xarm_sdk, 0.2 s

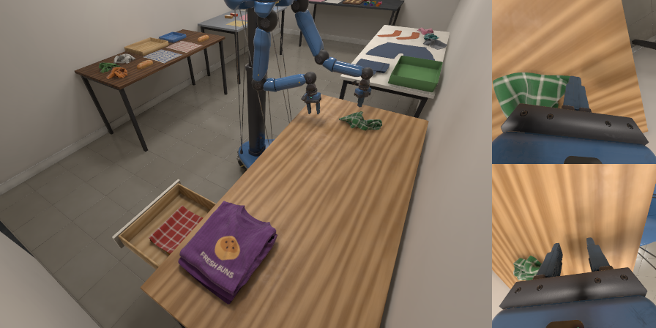R 395 -135 912, 26 0 -97, -97 0 -26, 48. L 616 187 861, 7 0 -100, 68 73 5, 0. Base. Camera 813 -1556 1798, -41 60 -68, 84 54 -4
right.set_servo_cartesian([395.1, -134.6, 911.7, -164.9, 0.1, -90.2])
right.set_gripper_position(433)
left.set_servo_cartesian([615.6, 186.8, 861.1, 177.4, 2.9, 137.0])
left.set_gripper_position(0)
base.move(0.0, 0.0, 0.0)

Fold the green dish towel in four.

right.set_servo_cartesian([395.0, -134.6, 911.6, -164.9, 0.2, -90.2])
left.set_servo_cartesian([628.9, 186.9, 836.8, 178.1, 2.8, 141.0])
base.move(-0.1, 0.0, 0.0)
